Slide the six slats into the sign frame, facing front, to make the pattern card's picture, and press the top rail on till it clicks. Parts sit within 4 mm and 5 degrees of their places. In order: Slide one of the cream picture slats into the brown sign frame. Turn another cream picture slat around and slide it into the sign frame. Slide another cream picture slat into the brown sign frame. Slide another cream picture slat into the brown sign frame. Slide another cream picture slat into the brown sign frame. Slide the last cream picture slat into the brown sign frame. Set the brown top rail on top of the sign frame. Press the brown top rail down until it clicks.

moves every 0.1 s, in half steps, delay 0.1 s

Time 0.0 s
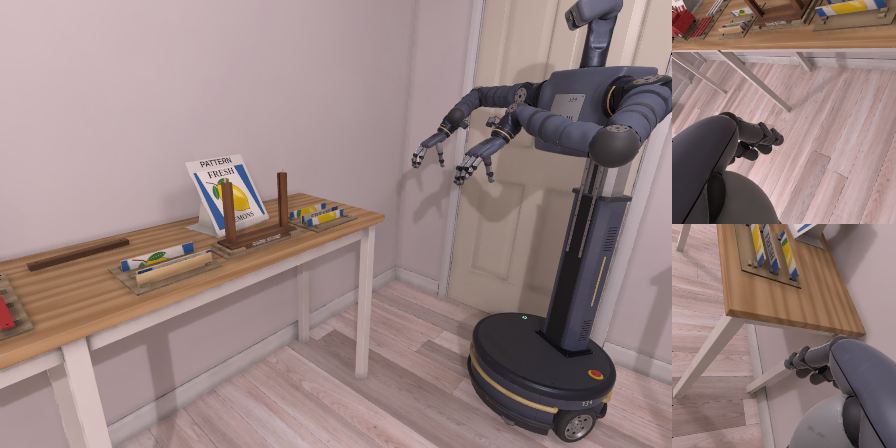C519 R595565635500600500403500477096t515488623i521606624m504606625r487607622l472604602e662496707 L606558533500600500597500523096t515512623i521394624m504394625r487393622l472396602e656523463

hold
Lm500502500
Li498500500m500519499r500511501l500502501
Li496500500m500544485r500542494l502524507
Li495500500m501555462r502564467l506554496
Lm502542456r503552448l507561468
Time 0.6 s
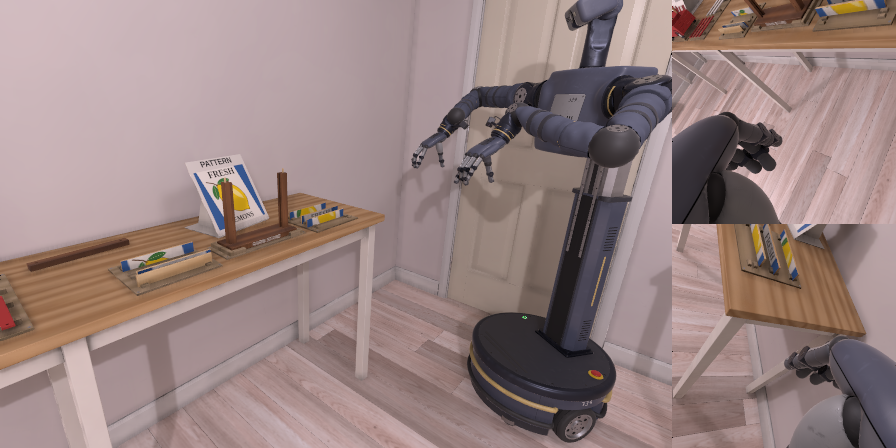C519 R595565635500600500403500477096t515488623i521606624m504606625r487607622l472604602e662496707 L606558533500600500597500523086t515512623i518395624m504427618r487422620l473410608e656523463

Li498500500m502518468r502523455l504538454
Lr501503476l502512463
Lm501501494l500500483
Lm500500496r500500497
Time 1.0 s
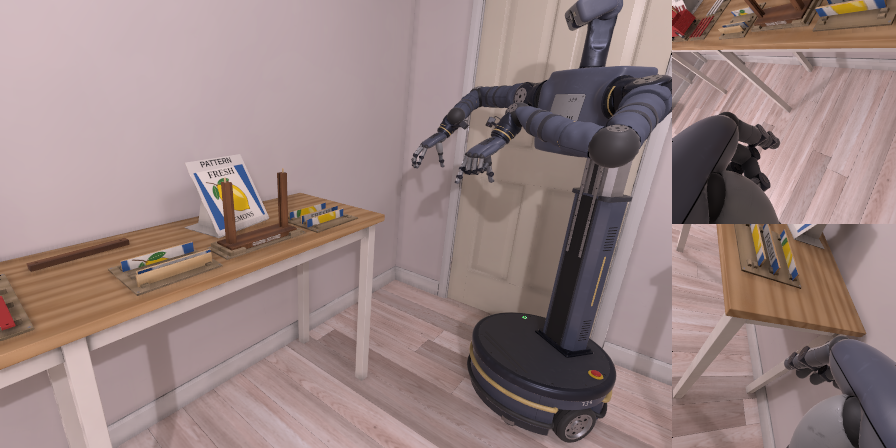C519 R595565635500600500403500477096t515488623i521606624m504606625r487607622l472604602e662496707 L606558533500600500597500523072t515512623i516395624m506456578r490460569l478461563e656523463

Rm500498500 Lr500500498
Ri498500500m500481499r500489501l500498501
Ri496500500m500456485r500458494l502476507
Ri495500500m502445462r502436467l506446496
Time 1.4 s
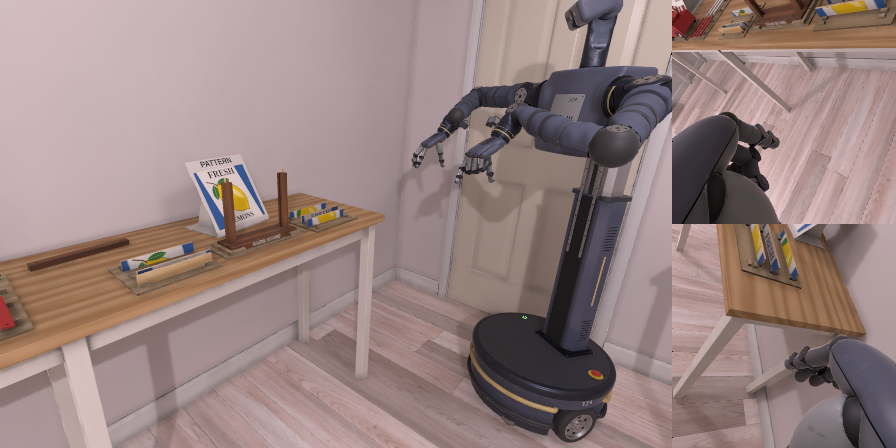C519 R595565635500600500403500477096t515488623i520606624m504595625r487600622l472602603e662496707 L606558533500600500597500523072t515512623i516394624m506456575r490460566l478461560e656523463

Rm502458456r503449447l507439468
Ri498500500m502482468r502476456l504462454
Rl502488463
Rm500499494l500500483
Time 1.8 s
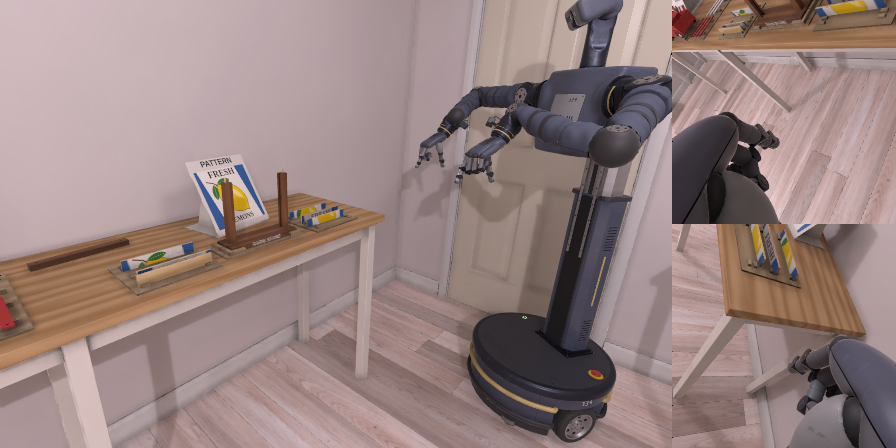C519 R595565635500600500403500477072t515488623i516604624m506544580r490540572l478538570e662496707 L606558533500600500597500523072t515512623i516394624m506456575r490460566l478461560e656523463

Rm500500496r500501495l501500494
R498496498r500500498
R492484491r500500498
R484466483500498502500r500500499
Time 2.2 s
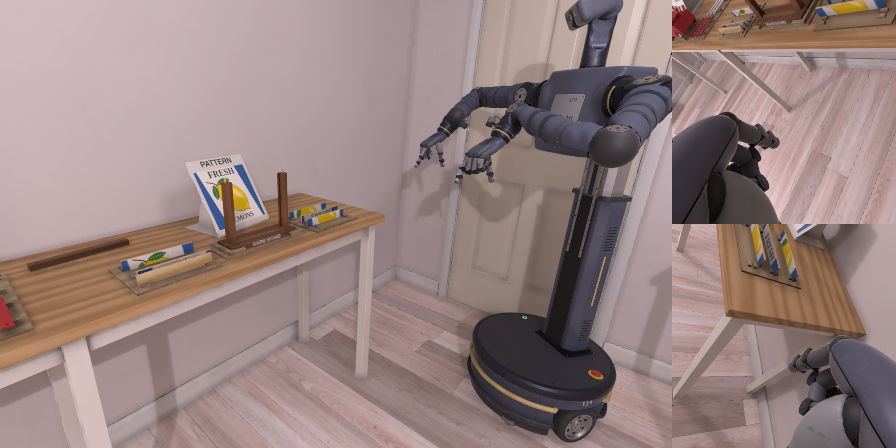C519 R595564635500600500403500477072t515488623i516605624m506544575r490540568l479539560e662496707 L606558533500600500597500523072t515512623i516394624m506456575r490460566l478461560e656523463

R480446472501494504500
R482430463500490502500
R489422459500484500500e465574477
R500426461500478500500e461564471
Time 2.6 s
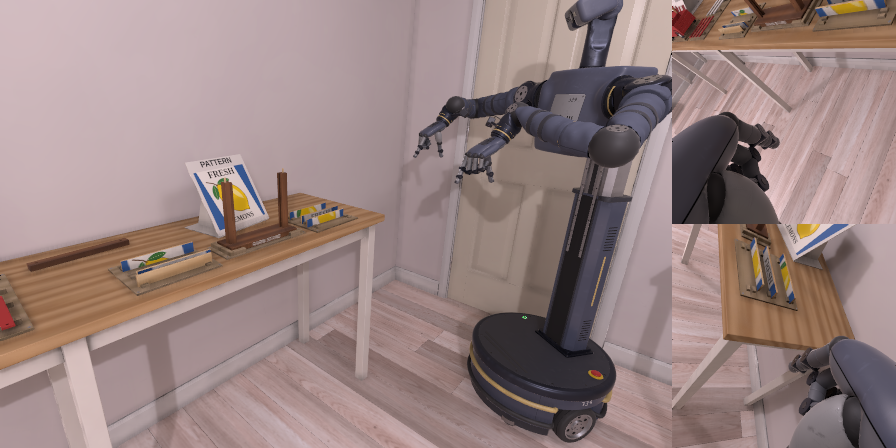C519 R591551628499600500404499472072t515488623i516605624m506544575r490540567l479539559e659509705 L606558533500600500597500523072t515512623i516394624m506456575r490460566l478461560e656523463

R506438468500478498500e464552473
R508456480500484498500e473534479
R504478491
R502496498500498500500
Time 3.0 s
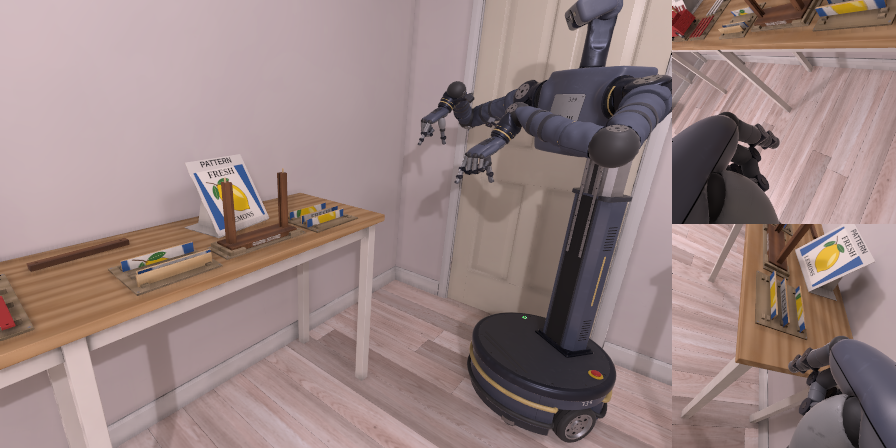C519 R592539622499600500409499459072t515488623i516606624m506544575r490540567l479539559e652520699 L606558533500600500597500523072t515512623i516394624m506456575r490460566l478461560e656523463

hold
R500500500
Rt500501500i500499500 Lt500499500i500501500
Rt500509501i500491501 L504500491500502500500t500491502i500509502
Rt500511501i500488501 L512502477500504500500t500489501i500512501
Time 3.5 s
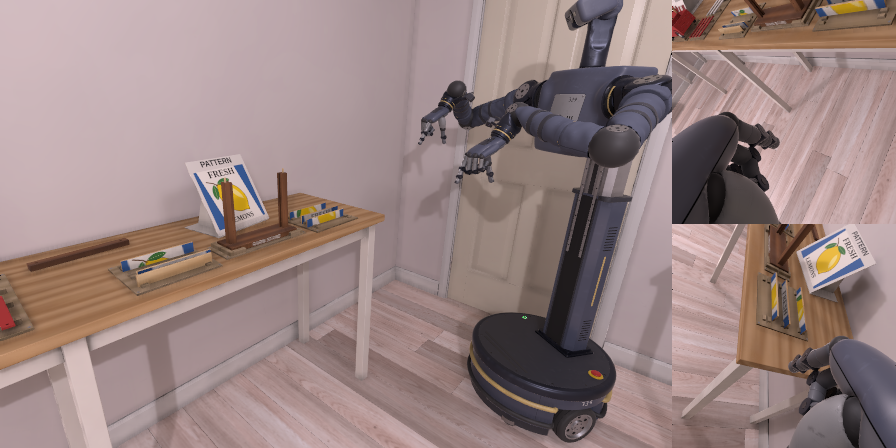C519 R592539622499600500409499458072t515488623i516605624m506544575r490540567l479539559e651521698 L606558533500600500597500523072t515512623i516395624m506456575r490460566l478461560e656523463

Rt500515501i500484501 L522506459500506500500t500485501i500515501
Rt500513500i500486500 L530510439500510498500t500489500i500512500
Rt500513500i500486500 L537512423502512498500t500489500i500512500
Rt500513500i500487500 L542514416502514498500t500488500i500512500
